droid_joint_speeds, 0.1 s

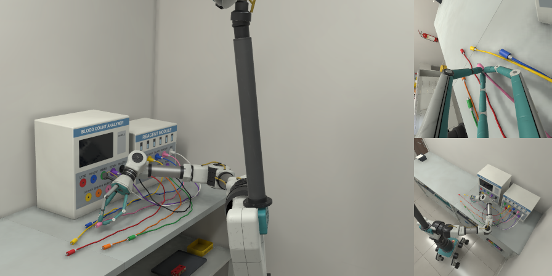R joints 76 70 -64 90 -53 66 -64, 616 -212 941, 21 76 -61, -16 -59 -79, 5, tips 0 -8 198, 8 4 199, -8 4 199. Torso joints 222. Base. Camera -2 1280 1660, 15 -96 -23, -98 -17 6

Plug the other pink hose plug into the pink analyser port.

[0.01, 0.00, 0.00, 0.00, 0.00, 0.01, 0.01, 1.00, 0.000, 0.000, 0.000, 0.000, 0.000, 0.000, 0.010, 0.000, -0.005, 0.000, 0.000, 0.000, 0.00]
